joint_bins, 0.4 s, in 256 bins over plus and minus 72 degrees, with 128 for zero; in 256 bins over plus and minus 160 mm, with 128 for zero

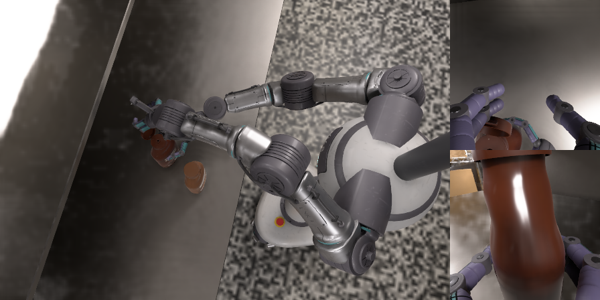R joints 56 -3 125 46 -63 -23 13, 491 120 89, 48 87 -14, 87 -49 0, 42, tips 0 -28 96, 8 25 96, -8 25 97. L joints 131 -18 -9 61 27 -31 79, 536 82 212, 64 -9 -77, -14 -99 0, 35, tips 0 24 96, 8 -22 96, -8 -23 97. Torso joints 361. Camera 245 262 999, 10 -22 -97, -92 -40 -1

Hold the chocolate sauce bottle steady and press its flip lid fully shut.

128 128 128 128 128 128 128 85 128 128 128 128 128 128 128 128 128 145 133 140 158 123 143 124 109 128 128 128 128 128 128 128 128 128 128
